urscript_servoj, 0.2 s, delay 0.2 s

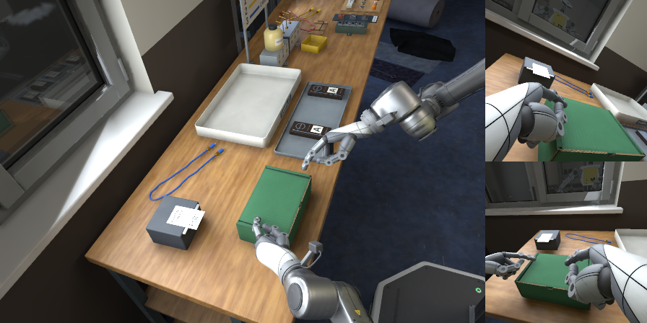R joints 22 29 -54 140 5 -82 92, 465 3 959, 5 62 -79, 100 -8 0, 0, tips 27 85 102, 31 119 131, 5 43 70, -11 41 63. L joints 12 57 -48 115 15 -12 104, 552 158 887, 7 -88 -47, -100 -8 -1, 0, tips 27 -85 102, 27 -113 133, 5 -43 70, -11 -41 64. Torso joints 755. Base. Camera 363 619 1644, 35 -61 -71, -92 -38 -12
servoj([0.3774, 0.5095, -0.9446, 2.4519, 0.0898, -1.4393, 1.6138]) # right
rq_move(255) # right
set_thumb([0.027, 0.085, 0.102]) # right
set_index([0.031, 0.119, 0.131]) # right
set_middle([0.005, 0.043, 0.070]) # right
set_ring([-0.011, 0.041, 0.063]) # right
servoj([0.2162, 0.9877, -0.8392, 2.0133, 0.2621, -0.2073, 1.8223]) # left
rq_move(255) # left
set_thumb([0.027, -0.085, 0.102]) # left
set_index([0.027, -0.113, 0.133]) # left
set_middle([0.005, -0.043, 0.070]) # left
set_ring([-0.011, -0.041, 0.064]) # left
set_torso([0.755])
set_base([0.000, 0.000, 0.0000])

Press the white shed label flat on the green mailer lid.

servoj([0.3781, 0.5078, -0.9457, 2.4523, 0.0886, -1.4423, 1.6143]) # right
set_middle([0.006, 0.043, 0.070]) # right
set_ring([-0.010, 0.041, 0.064]) # right
servoj([0.2364, 1.0328, -0.8338, 2.0601, 0.2902, -0.2318, 1.8437]) # left
set_index([0.031, -0.118, 0.131]) # left
set_middle([0.006, -0.043, 0.069]) # left
set_ring([-0.010, -0.041, 0.063]) # left
set_base([0.000, 0.000, -0.0002])
